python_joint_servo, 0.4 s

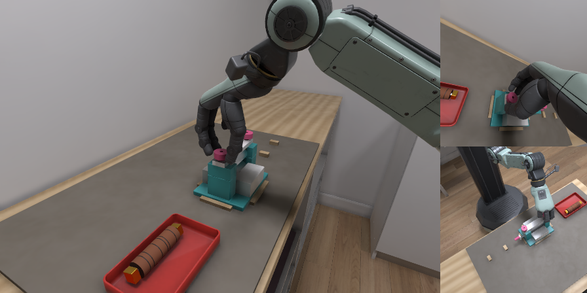R joints -5 24 94 -17 -85 24, 717 16 127, 0 -1 -100, 92 -38 0, 33, tips 20 30 149, 31 82 149, 8 82 150, -13 49 76. Torso joints 691. Camera 522 415 334, 41 -82 -41, -89 -46 2
arm.servo_j([-0.091, 0.419, 1.641, -0.292, -1.478, 0.420])
arm.gripper.move(0.033)
arm.move_thumb(0.020, 0.030, 0.149)
arm.move_index(0.031, 0.082, 0.149)
arm.move_middle(0.008, 0.082, 0.150)
arm.move_ring(-0.013, 0.049, 0.076)
torso.move(0.691)

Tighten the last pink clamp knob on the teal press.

arm.servo_j([0.050, 0.424, 1.631, 0.145, -1.426, -0.216])
arm.gripper.move(0.034)
arm.move_ring(-0.013, 0.049, 0.079)
